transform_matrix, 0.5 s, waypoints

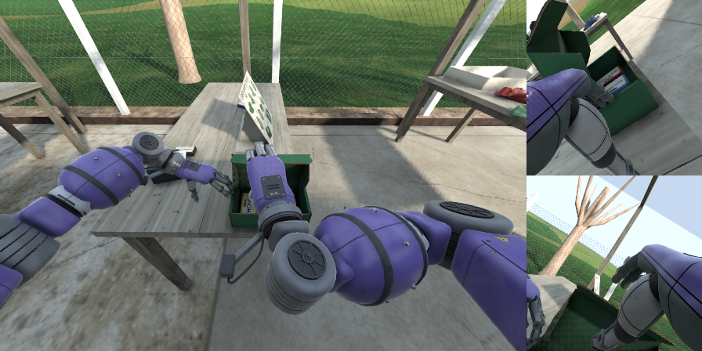R 459 18 1027, 76 16 -63, 62 11 78, 75, tips 15 1 124, 21 91 125, 4 92 125, -12 92 122. L 543 161 859, 0 -20 -98, 2 98 -20, 96, tips 15 12 123, 21 -105 125, 4 -106 125, -12 -106 122. Base. Head 0 43. Camera 177 0 1290, 73 0 -68, 0 -100 0
right matrix: -0.193 0.620 0.760 0.459 0.981 0.108 0.161 0.018 0.017 0.777 -0.630 1.027; gripper: 0.075; thumb: 0.015 0.001 0.124; index: 0.021 0.091 0.125; middle: 0.004 0.092 0.125; ring: -0.012 0.092 0.122
left matrix: -1.000 0.019 0.002 0.543 0.018 0.979 -0.203 0.161 -0.006 -0.203 -0.979 0.859; gripper: 0.096; thumb: 0.015 0.012 0.123; index: 0.021 -0.105 0.125; middle: 0.004 -0.106 0.125; ring: -0.012 -0.106 0.122
base: 0.000 0.000 0.000
head: -0.001 0.752

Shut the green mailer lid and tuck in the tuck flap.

right matrix: -0.143 0.858 0.493 0.478 0.990 0.124 0.071 0.026 0.000 0.498 -0.867 1.049; gripper: 0.076; thumb: 0.015 0.002 0.124
left matrix: -1.000 0.015 -0.006 0.542 0.016 0.985 -0.172 0.163 0.003 -0.172 -0.985 0.851; gripper: 0.087; index: 0.021 -0.107 0.123; middle: 0.003 -0.097 0.127
